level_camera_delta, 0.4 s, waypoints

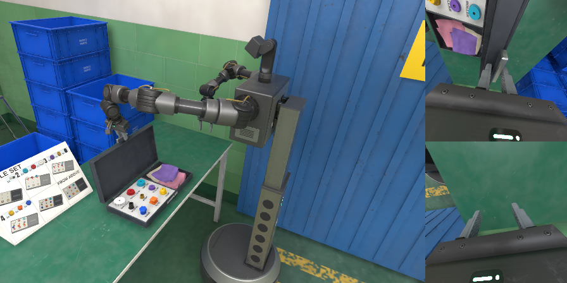R 23 918 1761, 0 100 0, -93 0 36, 66. L -407 747 1287, 12 93 35, -93 -2 37, 21. Base. Camera 1845, 4 50 87, 100 -8 0

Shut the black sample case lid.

R500500500500500500500 L550494475511506508499 B500500500
